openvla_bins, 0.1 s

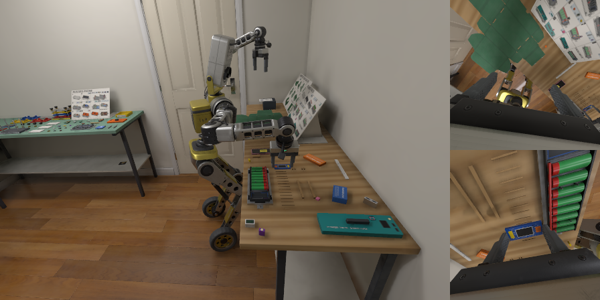R 253 63 960, 11 73 68, -99 3 14, 69. L 226 -518 1390, 9 88 46, 43 39 -81, 110. Base. Camera 612, -9 -88 -46

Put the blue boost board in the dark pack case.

111 136 115 128 128 128 136 128 128 128 128 128 128 255 128 128 128
